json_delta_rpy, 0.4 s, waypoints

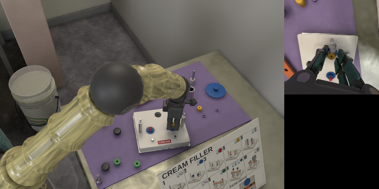R 681 -443 77, 0 0 -100, -86 -51 0, 30. Base. Camera 27 -761 1132, 51 38 -77, 59 -81 0

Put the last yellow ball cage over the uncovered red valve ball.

{"arm": {"position": {"x": 9.4, "y": -2.0, "z": 71.8}}}
